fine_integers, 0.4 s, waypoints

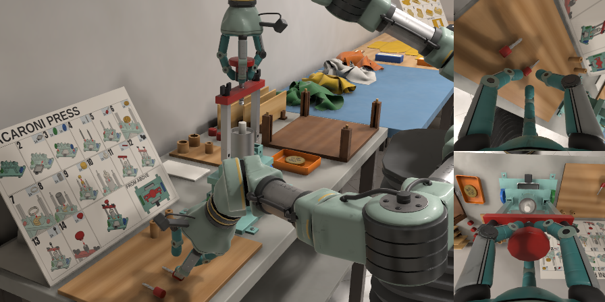R 548 48 316, 1 0 -100, 58 81 1, 20, tips 0 -19 146, 15 8 145, -16 8 145. L 514 406 61, 55 -18 -82, 78 -26 57, 26, tips 0 21 147, 18 -11 147, -18 -10 146. Base. Camera 102 1189 620, 36 -86 -37, -92 -39 0
54795,4847,31594,9627,29864,70,2032,0,-1908,14576,1548,839,14541,-1570,835,14539,51396,40608,6132,21124,15236,4839,2572,0,2098,14653,1783,-1060,14662,-1824,-1011,14613,0,0,0

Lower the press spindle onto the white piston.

54737,4814,31857,9628,29859,71,3452,200,1891,11776,-2341,-1871,10440,2025,-1669,11036,51361,40359,6249,21125,15231,4840,2364,0,1548,14603,1778,-1049,14666,-1837,-1009,14609,-10,-6,1
